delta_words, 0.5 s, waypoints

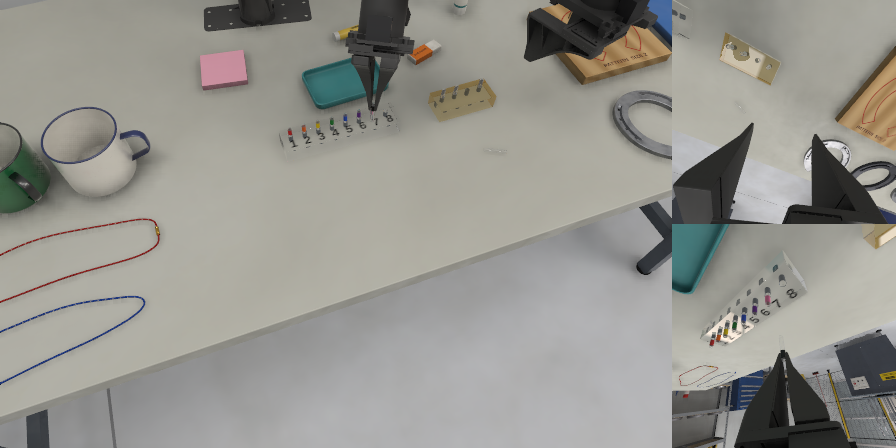R 47 516 505, -11 81 -58, 98 1 -18, 5. L 294 479 579, 0 100 -6, 82 3 57, 75. Camera 607, -1 86 51, 100 1 0

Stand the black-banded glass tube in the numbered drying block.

R right 13 down 1 away 31 tipnear 1 ccw 31 close 3
